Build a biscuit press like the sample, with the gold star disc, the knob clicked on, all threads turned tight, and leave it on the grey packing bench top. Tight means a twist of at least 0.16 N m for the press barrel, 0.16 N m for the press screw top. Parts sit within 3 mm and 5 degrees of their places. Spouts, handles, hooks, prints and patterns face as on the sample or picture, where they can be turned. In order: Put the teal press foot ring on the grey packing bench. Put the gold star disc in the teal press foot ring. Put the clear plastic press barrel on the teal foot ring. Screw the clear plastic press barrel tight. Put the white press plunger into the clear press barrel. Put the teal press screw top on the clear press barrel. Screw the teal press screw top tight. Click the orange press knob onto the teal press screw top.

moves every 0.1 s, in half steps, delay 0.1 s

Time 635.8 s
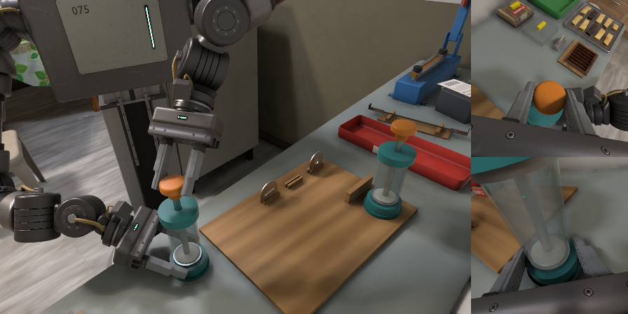C535 R471631353591539484483500402067e352619389 L468588350475569432406500534042e539515418

L500486500
hold
hold
hold
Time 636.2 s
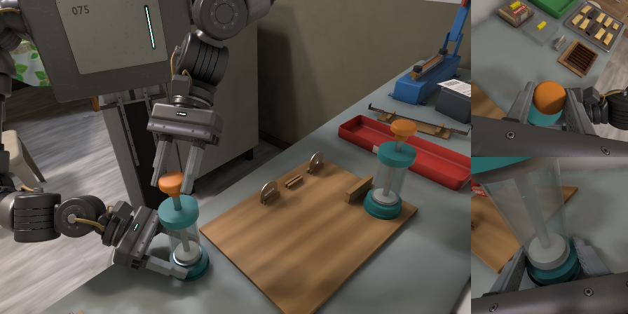C535 R471631353591539484483500402067e352619389 L468586350475570433406500535042e539513418

L500504500
R500500500500500500529 L500510500500500500524
hold
hold
hold
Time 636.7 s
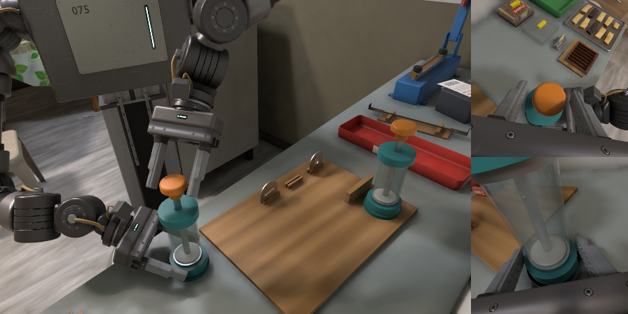C535 R471631353591539484483500401089e352619389 L468588350475570433406500535066e539514418

hold
hold
R498498501 L502498503
R483490503 L505486513
R464478506e470498500 L511472528
